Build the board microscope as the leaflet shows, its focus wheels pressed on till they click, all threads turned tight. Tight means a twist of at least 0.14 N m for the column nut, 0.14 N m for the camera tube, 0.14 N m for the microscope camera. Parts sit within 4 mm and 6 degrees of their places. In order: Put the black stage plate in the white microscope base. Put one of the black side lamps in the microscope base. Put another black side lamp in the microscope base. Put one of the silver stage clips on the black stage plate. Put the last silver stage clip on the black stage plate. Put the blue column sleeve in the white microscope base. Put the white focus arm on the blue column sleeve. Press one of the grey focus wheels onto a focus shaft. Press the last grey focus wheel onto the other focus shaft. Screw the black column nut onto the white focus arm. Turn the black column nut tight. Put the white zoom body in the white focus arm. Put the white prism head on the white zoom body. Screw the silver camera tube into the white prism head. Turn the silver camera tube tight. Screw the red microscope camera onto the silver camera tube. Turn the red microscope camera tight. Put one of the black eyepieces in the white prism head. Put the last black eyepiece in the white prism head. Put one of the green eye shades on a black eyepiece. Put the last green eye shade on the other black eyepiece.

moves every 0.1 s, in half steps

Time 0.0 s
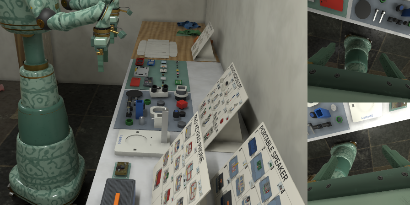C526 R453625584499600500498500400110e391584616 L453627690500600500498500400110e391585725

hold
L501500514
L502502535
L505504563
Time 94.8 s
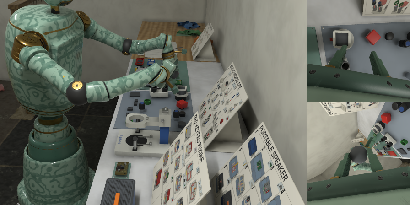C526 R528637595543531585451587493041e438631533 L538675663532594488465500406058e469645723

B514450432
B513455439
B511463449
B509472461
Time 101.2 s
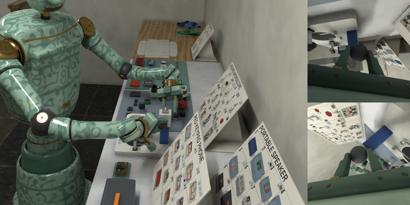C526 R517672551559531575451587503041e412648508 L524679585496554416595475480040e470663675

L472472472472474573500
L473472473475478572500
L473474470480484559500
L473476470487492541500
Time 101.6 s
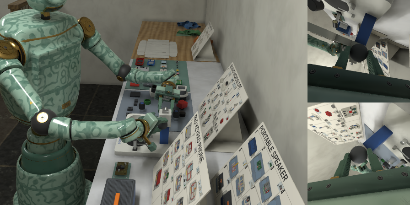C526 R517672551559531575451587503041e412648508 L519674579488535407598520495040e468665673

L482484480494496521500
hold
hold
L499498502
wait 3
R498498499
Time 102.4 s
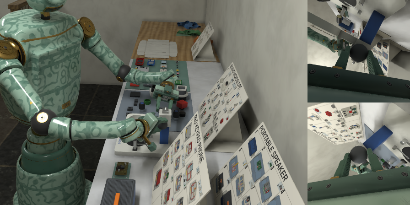C526 R517672551559531575451587503041e412648508 L517672578487533406597526496040e467666672

hold
R498498499
hold
hold
R501498506 L498500496
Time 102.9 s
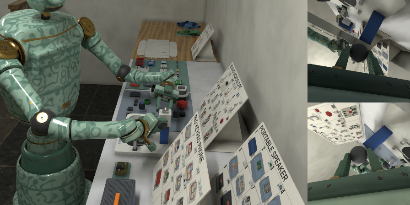C526 R516672551559531575451587503041e412648508 L517672578487533406597526496040e467666672

R502498510 L496500492
R501498511 L498498490
R501498508 L498498493
R499498507 L498498493
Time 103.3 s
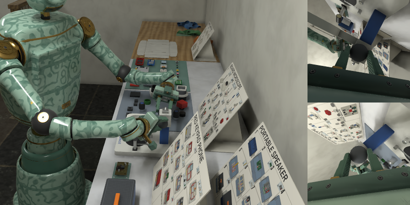C526 R517672553559531575451587503041e413648509 L517673576487533407597525496040e468666671

L498498493
R499498504
hold
hold
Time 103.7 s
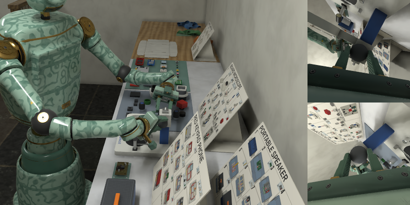C526 R517672553559531575451587503041e412648509 L517672575487533406597526496040e468666670

hold
R501500506 L499500494
R501500511 L499500489
R501500514 L497500487
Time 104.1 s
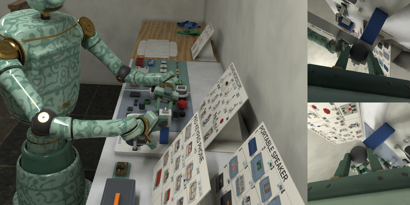C526 R517672555559531575451587503041e413649509 L517673573487533406597526496040e468666669

R501500514 L499500489
R504500514 L499502486
R505500519 L498502480
R505500522 L496502479
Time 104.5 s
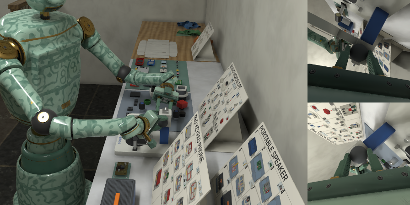C526 R517672555560531574451587503041e413649509 L517672573487533407597525496040e468666669

R505502522 L498504477
L498504477499500502500
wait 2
L498504480
R503500513 L497502487
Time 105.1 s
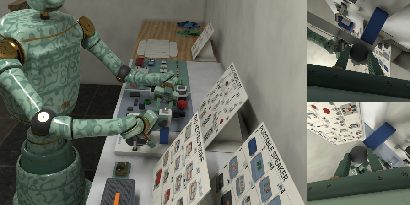C526 R517672556560531574451587503041e413649509 L517672573487533407597526496040e468665669

R502498504 L498500496e495506493
R500498500 L500500500
R498498496 L500500503
R498498493 L501498506
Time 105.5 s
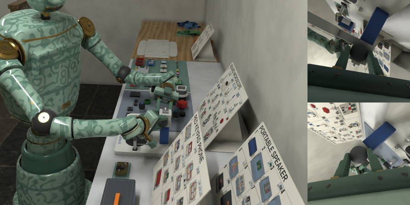C526 R517672556559531575451587503041e413649509 L517672573487533407597526496040e468666668

L499498507
hold
hold
R499498492500502500512 L501498508500500500513
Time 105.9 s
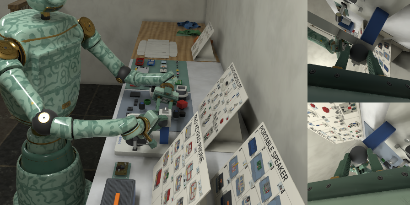C526 R517672556558531575451587503041e413649510 L517672573487533406596526496040e468666668

hold
hold
hold
R497498497 L499498502
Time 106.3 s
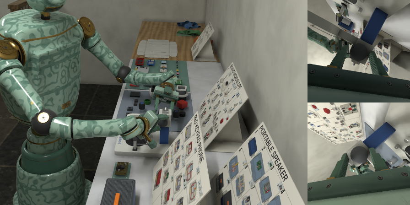C526 R517672555559531575451587503053e412649509 L517672574487533406597526496053e468666669

R489494488e491492482 L501494514
R479488475 L503490534501502498500
R461480456496500502500 L510490557510504490500
R445476437490498502500 L517496571521508481500
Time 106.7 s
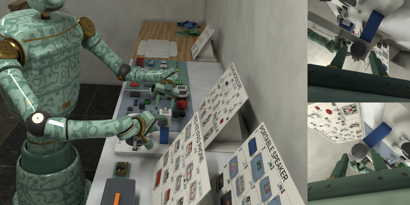C526 R512670549559532574450587502053e408647503 L518671581487536408597523495053e469664675

R433474424481496505500 L523508573532514470500
R425474418470492509500 L527520571540518463497
R420476417463490511500 L530528568543522463500e529462518
R418478417460490511500 L533532568545524464500
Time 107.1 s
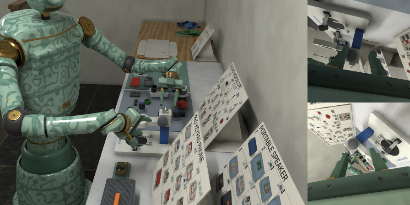C526 R497664532554549568446583483053e395637488 L524675596489563423599501486050e474656682

R415480418460488511500 L534534566545526467500
R414480419461486512500 L534534566545528470500
R411482420462486515500 L534536566546532473500
R411482420462486515500 L535536565547534474500
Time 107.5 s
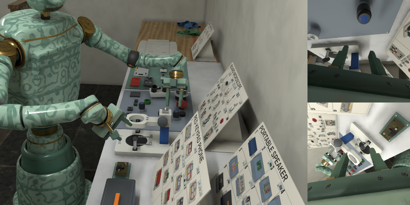C526 R479660514544572555443569456053e382625479 L532683611492586450592487462050e480648683

R409482421462484515500 L533536563547534477500
R409480421462482518500 L533536563546534481500
R408480420464482519500 L533536563545536485500
R408482420464482519500 L534536559543534489500
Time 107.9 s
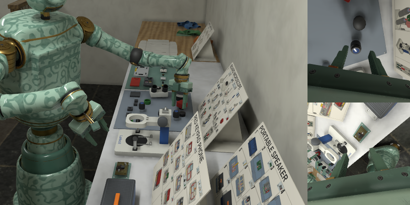C526 R459656497529589536443546433053e371616476 L539691625497599484576492436050e484644678

R407482421465482521500 L529534550532524492500
R407482421465482521500 L522530539518514497500
R404480422467480522500 L512518523
R405480423468480523500 L503506505503500497500
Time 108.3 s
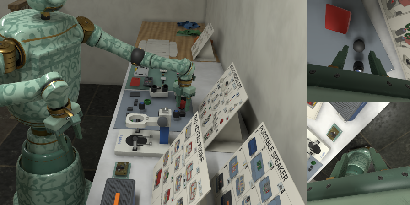C526 R439652480512598515448520417053e361610475 L544697634499600500567501426050e486643675

R407482424474484520500 L500500500
R413486429480488515500 L498500499500500500500
R430492446487494510500
R451498462492496506500
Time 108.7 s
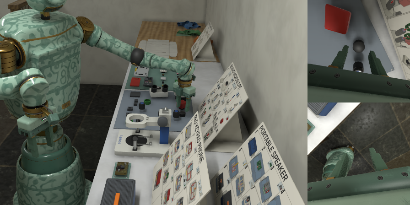C526 R422650466501600501455502411053e350607476 L544697633499600500567501426050e485643675

R474500479497498503500
hold
hold
hold
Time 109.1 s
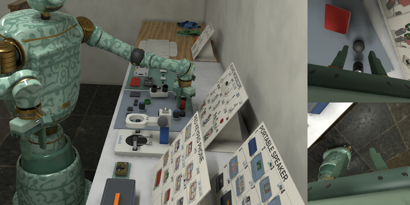C526 R418650463500600500455500411053e348607476 L544697633499600500567501426050e485643675

L499506502
L500516503
L502526501
L500532500
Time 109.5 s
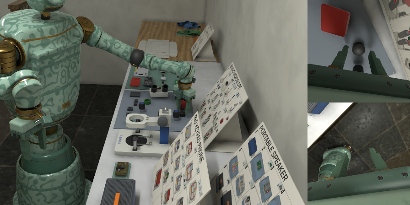C526 R418650463500600500455500411053e348607476 L545702633499600500567501426050e485644674

L498528499
L499520502
L499512502
L500506500
